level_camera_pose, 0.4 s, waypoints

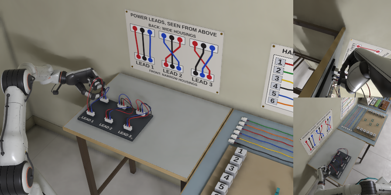R -286 1196 1464, 71 37 -60, 66 -5 75, 0, tips 23 56 154, 27 72 154, 9 63 94, -14 59 84, -30 58 76. Base. Camera 2030, -4 64 77, 100 6 0
R428799616571537440566495575000t500500500i500500500m500500500r500500500l500500500 B500500500

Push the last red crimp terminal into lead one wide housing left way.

R429799616571537440566495575000t505519490i503486492m500501498r499500499l501501498
